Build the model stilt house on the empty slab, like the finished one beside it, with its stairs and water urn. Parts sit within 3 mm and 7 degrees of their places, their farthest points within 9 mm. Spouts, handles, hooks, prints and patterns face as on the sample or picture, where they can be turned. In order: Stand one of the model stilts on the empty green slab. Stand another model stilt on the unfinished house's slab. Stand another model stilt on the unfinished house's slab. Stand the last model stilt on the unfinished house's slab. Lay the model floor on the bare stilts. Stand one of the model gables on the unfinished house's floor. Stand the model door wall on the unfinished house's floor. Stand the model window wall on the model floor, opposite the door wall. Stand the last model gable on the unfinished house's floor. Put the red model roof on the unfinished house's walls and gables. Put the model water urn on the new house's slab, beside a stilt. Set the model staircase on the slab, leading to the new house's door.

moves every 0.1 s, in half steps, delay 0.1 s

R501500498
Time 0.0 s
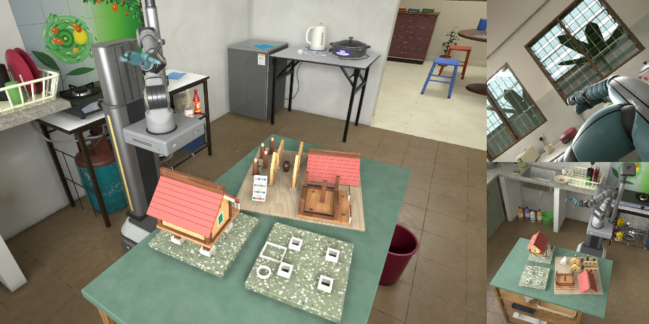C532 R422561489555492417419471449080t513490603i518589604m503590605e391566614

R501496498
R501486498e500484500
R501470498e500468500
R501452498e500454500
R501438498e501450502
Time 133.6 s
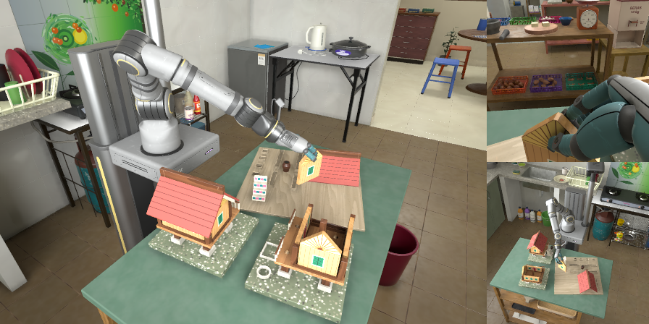C532 R548614436560570538553501415005t513531605i518549606m503549607e435547442

R504456442500550500500
R506458439500550500500
R506462439500550500500
R506466441498550501500
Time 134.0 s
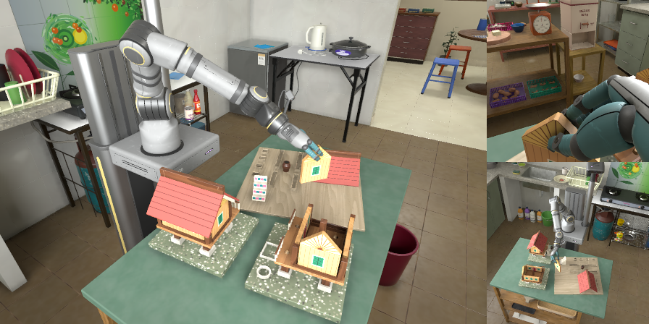C532 R549607426569570520527501404005t513531605i518549606m503549607e437542448

R506470441498550501500e529506499
R508476441500550500500
R508482439500550500500
R508484439500550500500
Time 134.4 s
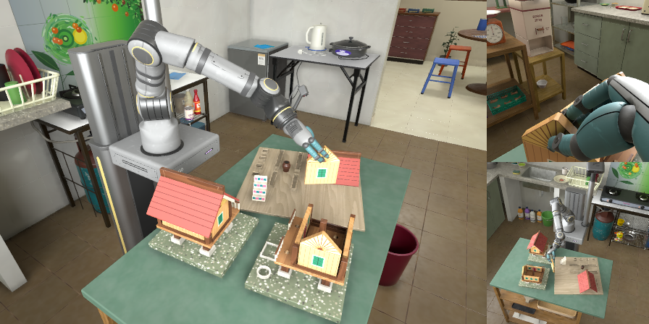C532 R550602415571570499498501400005t513531605i518549606m503549607e442542449

R508488434498550501500
R509492430500548500500
R509500424500538500500
R509508424500528500500
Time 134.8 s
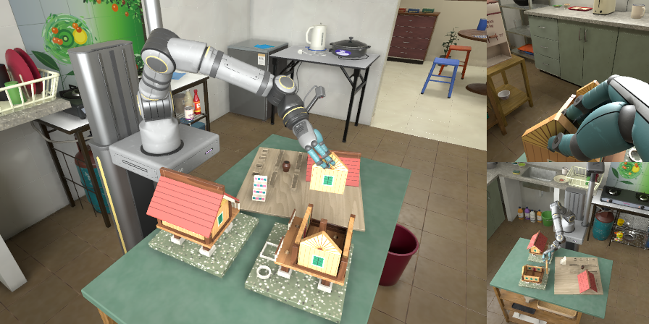C532 R551600404568570480470501404005t513531605i518549606m503549607e449547447

R508514439498518501500
R504516459
R502512480
R499506492499500498500
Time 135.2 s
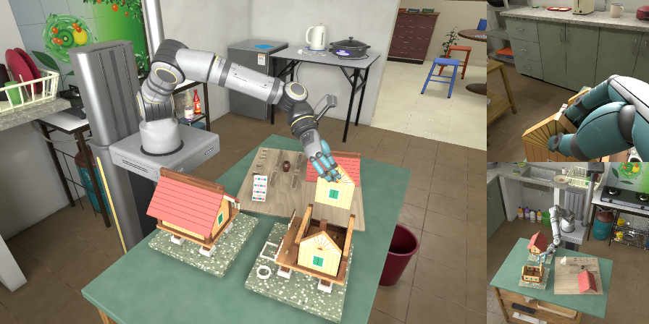C532 R552602394565570473461500408005t513531605i518549606m503549607e455552444

hold
hold
hold
R503500501495500504500
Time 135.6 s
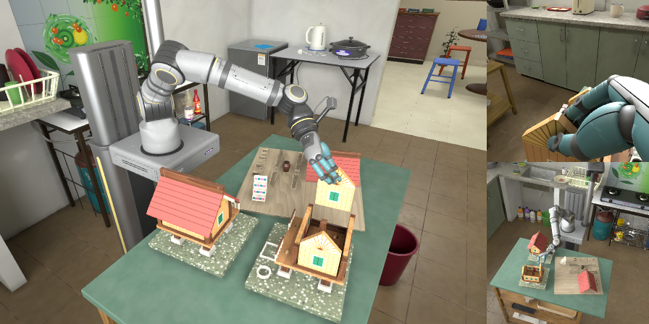C532 R552603393566570472461500408005t513531605i518549606m503549607e455553444

R503504501491498505500
R503514501491498505500
R500526500
R500540500
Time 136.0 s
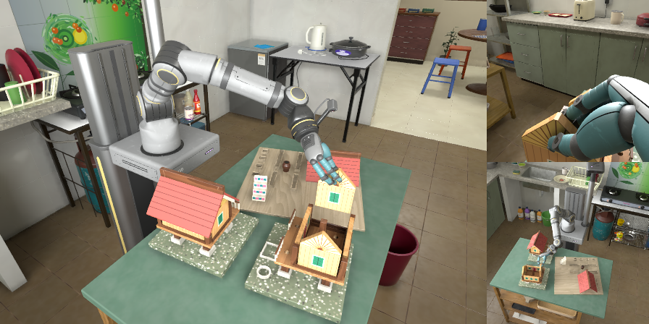C532 R553605393565570470462496408005t513531605i518549606m503549607e456553444

R500550500
R500552500
R500548500
R500538500
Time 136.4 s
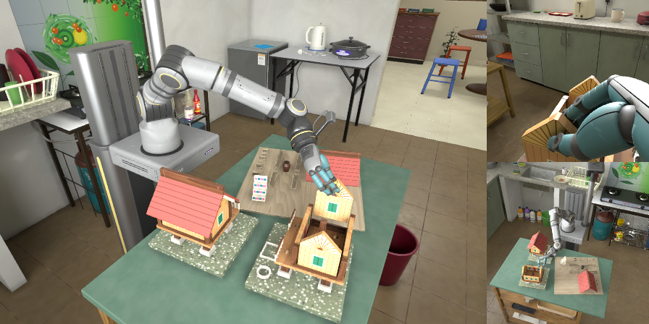C532 R553612393564570470462495408005t513531605i518549606m503549607e458555443

R500528500
R500520500
R497516499
R497516499e501512491
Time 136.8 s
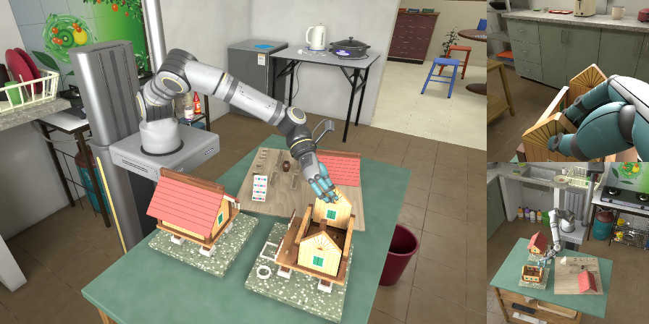C532 R553618394564570470462495408005t513531605i518549606m503549607e459557443

R497518499
R499514498
R500508500
hold
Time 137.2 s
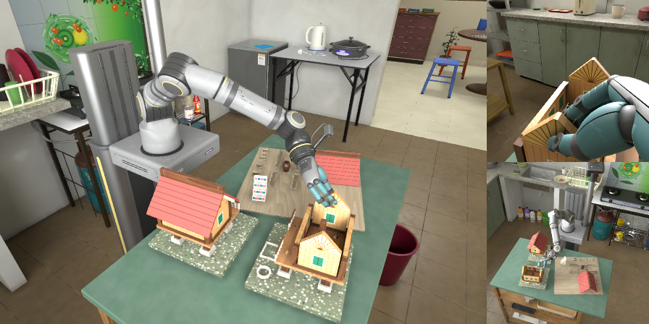C532 R553620393564570470462495408005t513531605i518549606m503549607e460559441

hold
R500500500t499501499i500496498m500496498
R500498500t499500500i500499500m500499500
Rt500500499i500501500m500501500
R499496498t500501500i500502500m500502500
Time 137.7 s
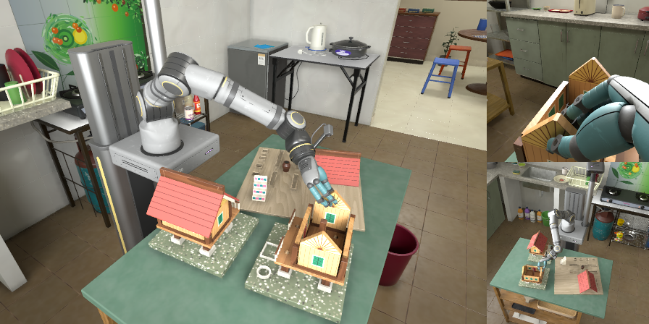C532 R553620394564570470462495408007t512529605i518549606m503549607e460559441

Rt500499500i500502500m500503500
Rt500498500i500503500m500503500
R500496500t500495500i500505500m500505500
R498494501t500491499i500508499m500509499
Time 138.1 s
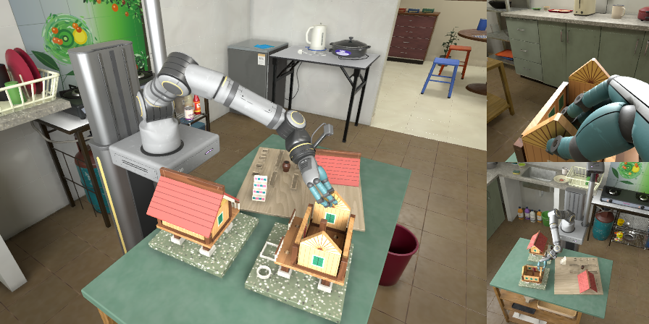C532 R553620393564570470462495408011t512528605i518552606m503552607e459559441

R491484505t500487499i500512499m500512499
R482470508t500488499i500510499m500510499
R473456513t500492500
R469448514499500503500
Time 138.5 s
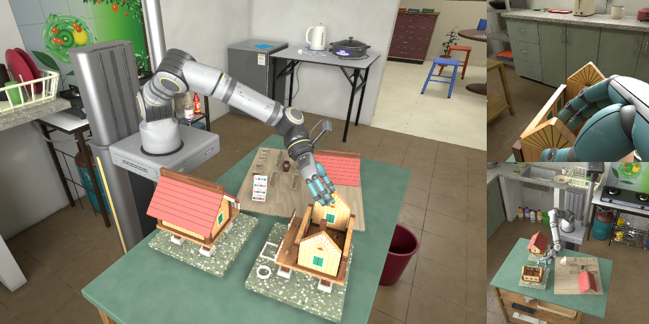C532 R552618394564570470462496408033t512517604i518563605m503563606e458557442

R479456519494492506500
R491468524487482511500
R503484530482470514500
R509494535476464516500
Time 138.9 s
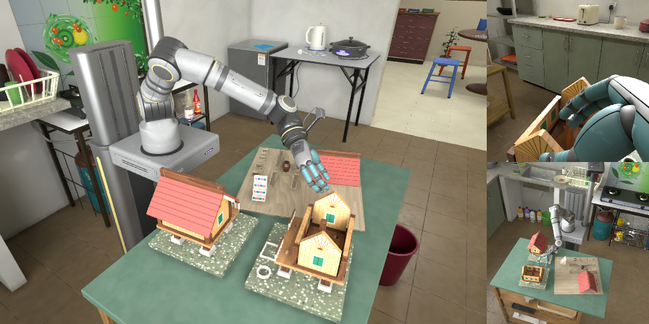C532 R548610398564571470467490406039t512513605i518565605m503565605e454551445

R510500537475462519500
R510502537475462519500
R510504539475462519500
R511506541474460517500
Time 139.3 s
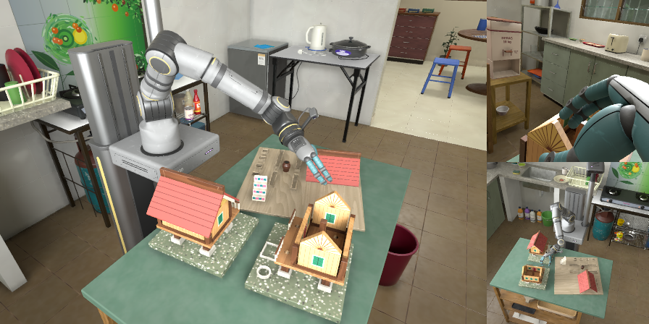C532 R550610404562574473490474404039t512513605i518565605m503565605e452548448

R512508542474460517500e493492504
R512510544474460517500
R513510546474460517500
R514512550473460515500
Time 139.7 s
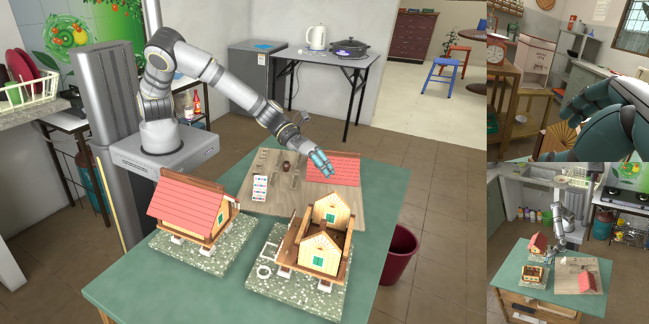C532 R552612412560576476515460410039t512513605i518565605m503565605e451546449

R515514554473460515500
R516514556473460515500
R516516558473460515500
R517516560473460515500
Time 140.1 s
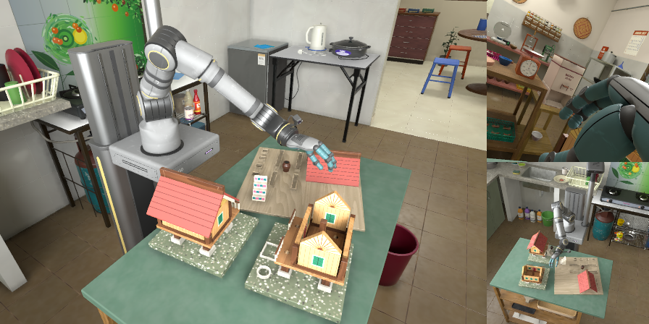C532 R554614421559578478539449423039t512513605i518565605m503565605e451545450

R518516562473460513500
R517518560471460514500
R515516554471460514500e504508494
R514516550471460514500
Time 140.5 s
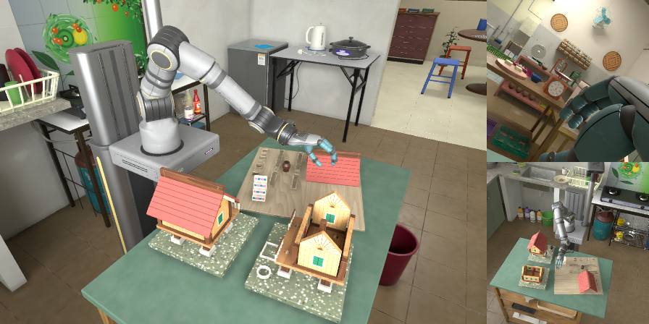C532 R557617431557579478559442444039t512513605i518565605m503565605e453546451

R513514546472460511500
R513512546472460511500
R512512544471460509500
R512512544471460509500
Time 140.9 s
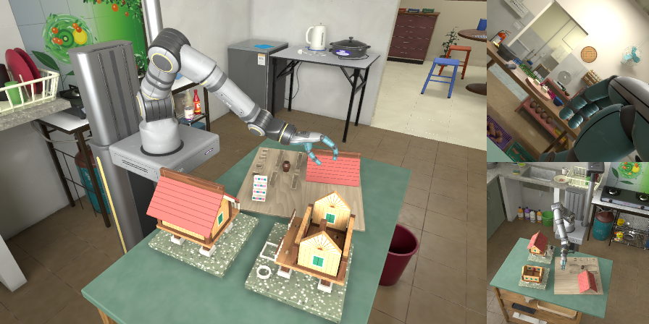C532 R559619439557579478573439469039t512513605i518565605m503565605e453547450

R512512542471460509500
R512512542471460509500
R512512542471460507500
R510512543471460507500
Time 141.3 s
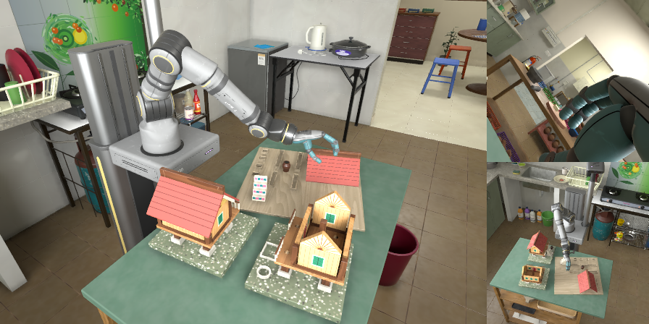C532 R561621445557579478580440494039t512513605i518565605m503565605e454548449

R509512541471460507500
R509512541471460507500
R511512541470460505500
R511512541470460505500
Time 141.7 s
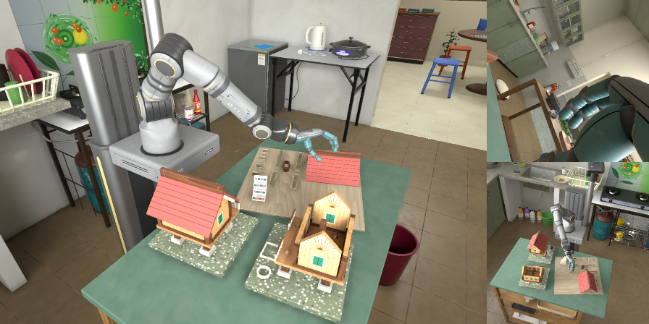C532 R563624454560577478580446526039t512513605i518565605m503565605e455549448

R511512541470460503500
R509512541470460503500
R511510541470460503500e506524479
R511510541470460503500e507528477
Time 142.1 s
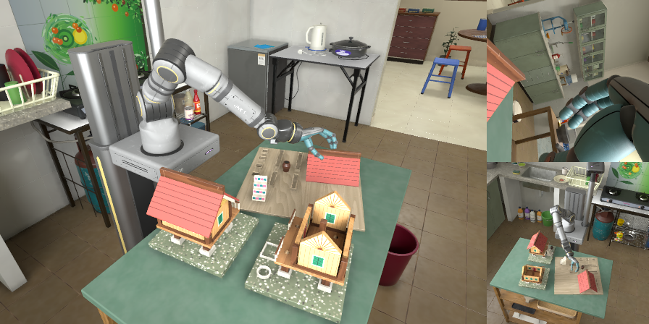C532 R565626461563575478572455553039t512513605i518565605m503565605e456552446

R511510541470460503500e506534473
R509512541470460503500e507540468
R510512543470460503500e504552461
R509510541469460502500e503574451
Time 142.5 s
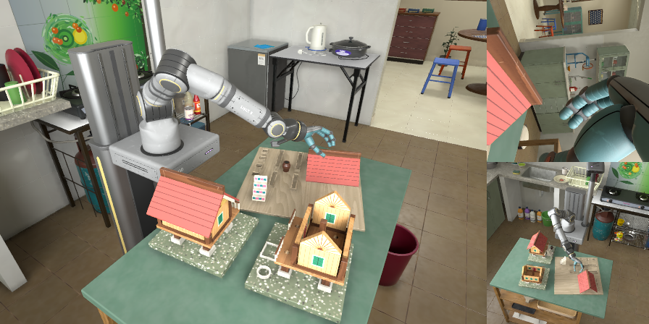C532 R567628468566572480558468575039t512513605i518565605m503565605e458557442

R511510541469462502500e500602441
R511508541468462500500e503620444
R512510544468462500500e513614462
R512512551470462499500e527588487
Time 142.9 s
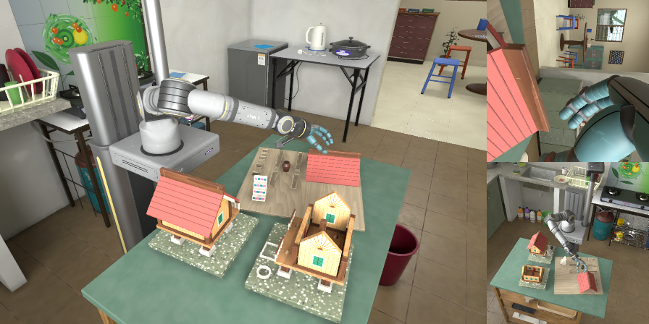C532 R569630475570570482540484590039t512513605i518565605m503565605e458572433

R515514560473466500500e538552509
R516514562479474500500e542528520
R514514556485482500500e540508525
R509512541e528498521
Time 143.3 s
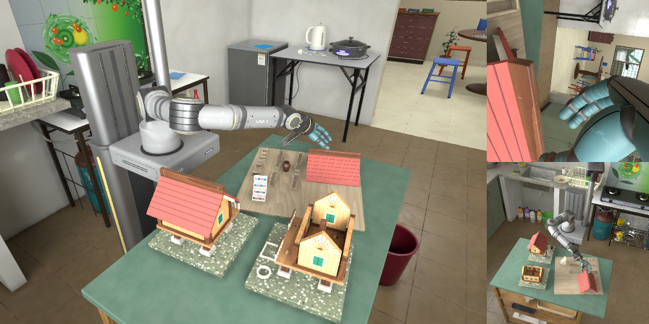C532 R572632485572567485522498598039t512513605i518565605m503565605e463583432

R505508523e517496513
hold
hold
hold
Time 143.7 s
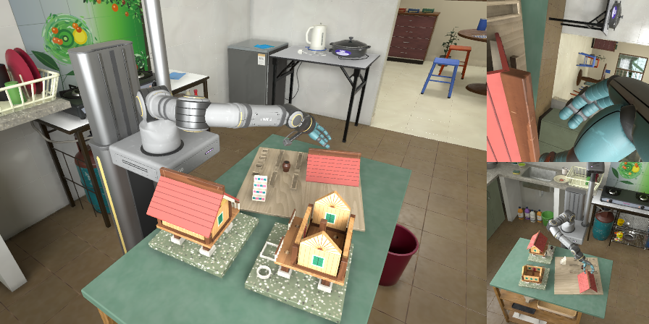C532 R573633489573567486519500598039t512513605i518565605m503565605e467583435

R510514497t500504500i500498500m500497500
R522528495t500506500i500495500m500495500
R529540493t500506500m500495500
R531540492t500505500i500495500m500495500
R525532492t500504500i500495500m500495500
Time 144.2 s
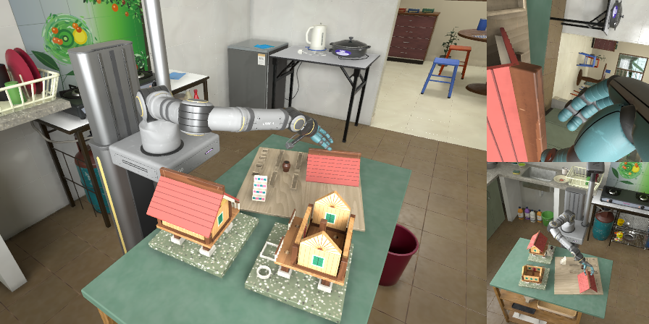C532 R575636489573567486519500598032t512517605i518562605m503562605e469587436

R519524494i500499500m500499500
R510514497t501510498i500494499m500497499
Rt500502500i500499500m500499500
Rt501508498i500495499m500496499
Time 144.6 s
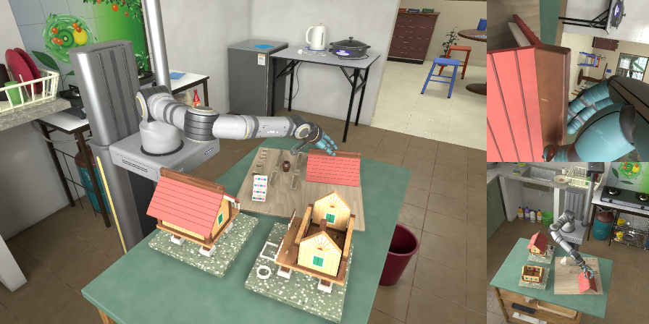C532 R579642488573567486519500598022t513523604i518557605m503558605e472592438

Rt500496501i500501501m500500501
hold
hold
hold
hold
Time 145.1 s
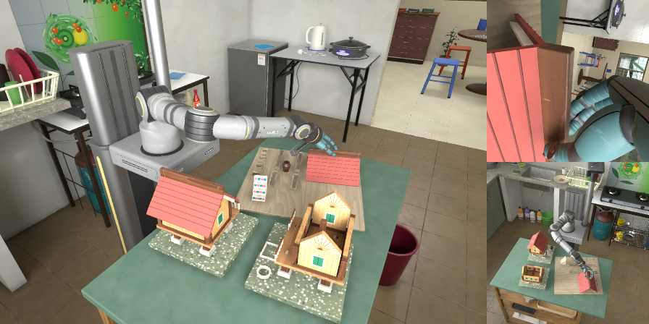C532 R579642488573567486519500598021t513523605i518556606m503556606e472592438

R499498498
R499496498
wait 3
Rt500508500i500495500m500495500
Rt501510500i500494500m500493500
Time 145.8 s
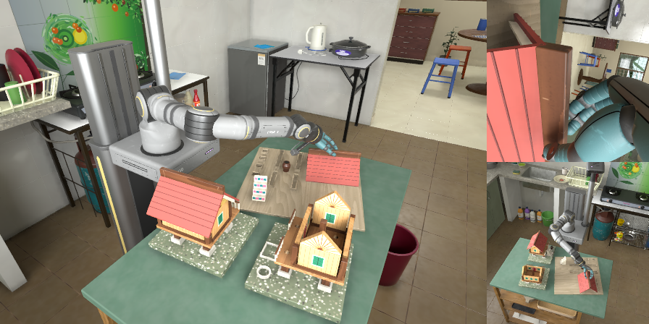C532 R579642488573567486519500598021t513522605i518556606m503557606e472592438

Ri500494500m500493500
Ri500494500m500494500
Rt500507499i500494500m500493499
Rt500510497m500491497
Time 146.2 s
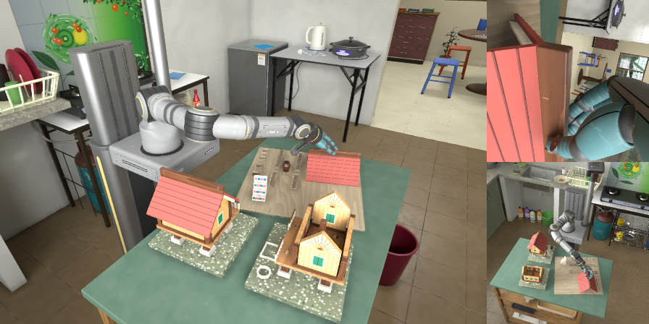C532 R579642488573567486519500598009t513529605i518551606m503551607e472592438

Rt500513496i500493499
Rt499512496i499492498m501492497
Rt499513496
Rt499514495i499492497
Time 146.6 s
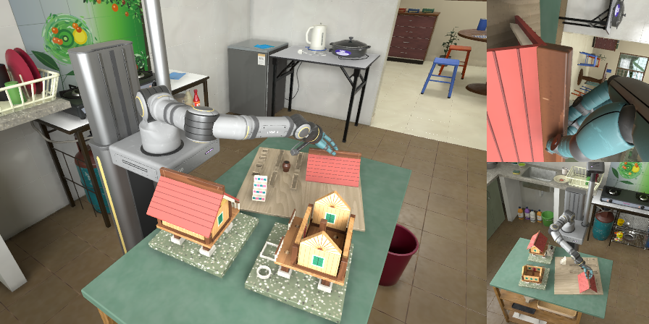C532 R579642488573567486519500598007t513530606i519549607m503549607e472592438

hold
hold
R499484498
R496466493
R484442476499502498500
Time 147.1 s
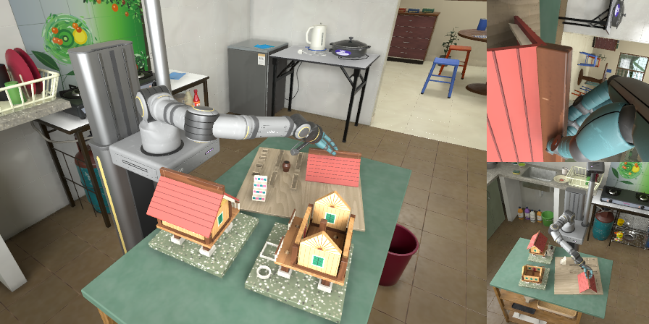C532 R579641488573567486519500598006t513529605i518548607m504548607e472592438

R471428457501506496500
R459416438505514490500
R453414427507520483500e420434461
R457424432510524480500e426410480
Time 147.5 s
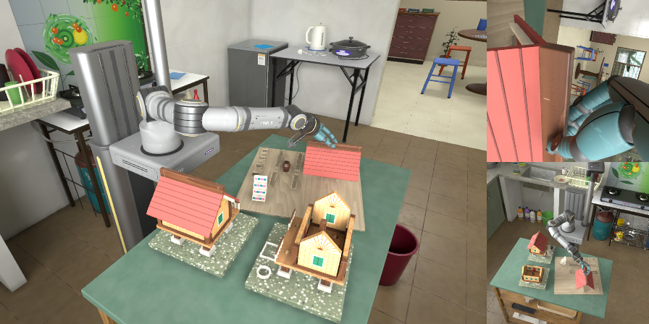C532 R575629480574565483524498597006t513529605i518548607m504549607e466585434

R462444447508524480500
R468456458508524480500
R471456455507528477500
R472448446508534472500
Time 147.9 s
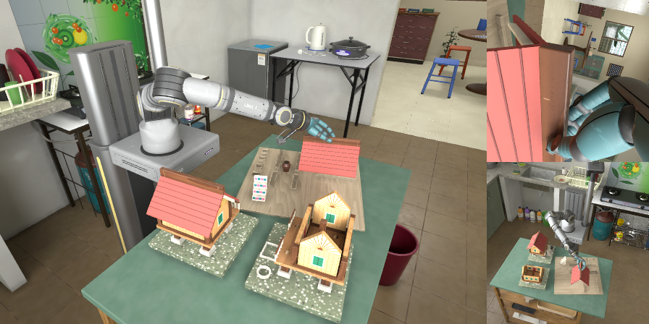C532 R569620471578557476536490593006t513529605i518548607m504549607e456565435

R473444437505540469500
R473448435502542468500
R473452435501542470500
R473456435500542473500
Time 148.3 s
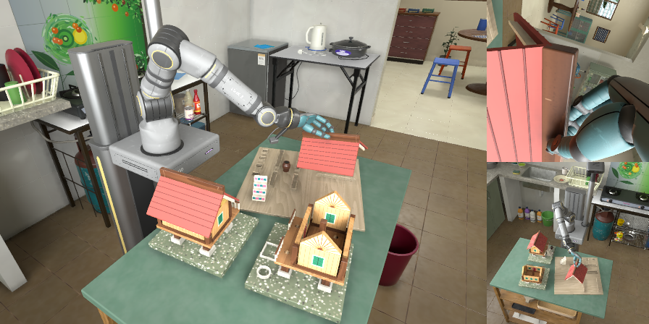C532 R564611461580545460553479583006t512529605i518548607m504549607e453545451

R473458435498544475500
R472460433498546480500
R474462433497546484500
R475464430496548489500
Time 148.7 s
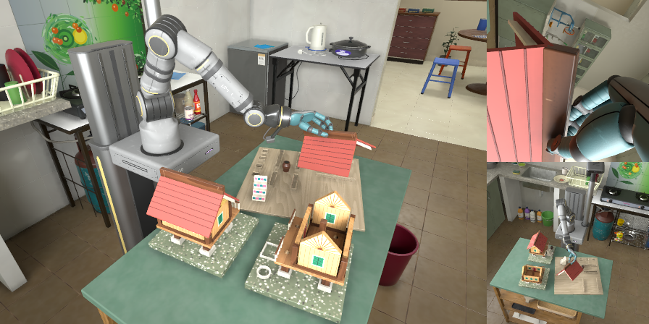C532 R559604450573534441568471568006t512529605i518548606m504549607e450540458

R477468430498548492500
R479468427499548496500
R479472423501548502500
R480472418504548507500
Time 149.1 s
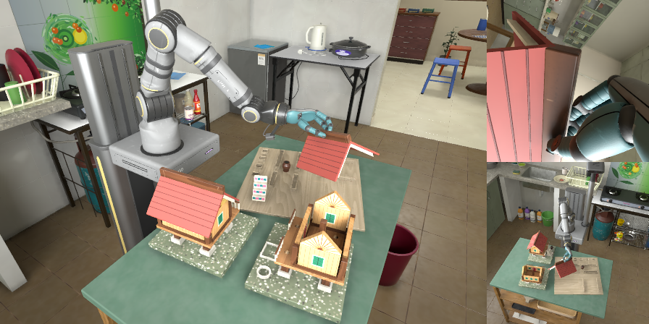C532 R555598438556530423582469547006t512529605i518548606m504549607e449537463

R481478416507548510500
R483480415511546513500
R486486416513544515500e506504498
R488488418516544516500
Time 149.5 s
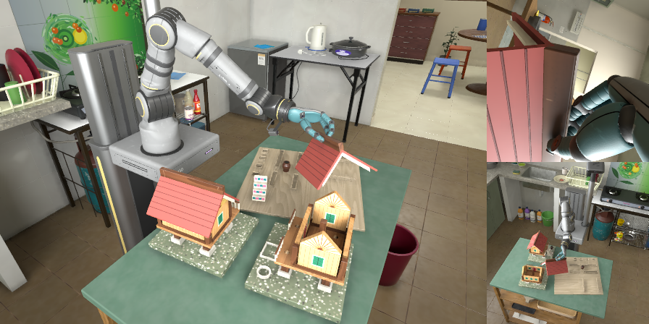C532 R551595423531536412594473522006t512529605i518548606m504549607e449536467

R491492421520542517500
R492496423523540518500
R492498423524538517500
R494502422526538517500
